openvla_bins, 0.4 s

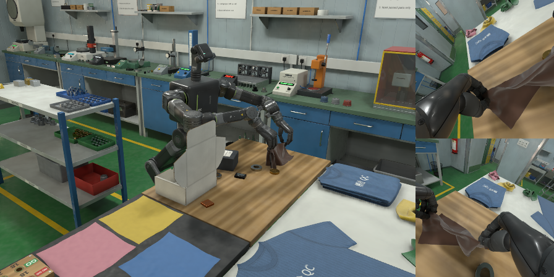R 338 37 1860, 14 79 59, 86 19 -46, 0, tips 11 43 125, 20 47 124, 3 54 126, -13 47 122, -28 49 109. L 447 30 2028, -6 95 30, -84 -21 50, 0, tips 17 -45 121, 22 -58 126, 4 -53 124, -12 -52 121, -28 -54 109. Base. Camera 1659, 1 -93 -36

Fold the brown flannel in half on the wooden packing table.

134 123 124 120 133 128 0 128 128 128 128 128 128 128 128 128 128 128 128 128 128 128 138 115 124 127 132 124 0 128 128 128 128 128 128 128 128 128 128 129 128 129 129 128 128 128 128
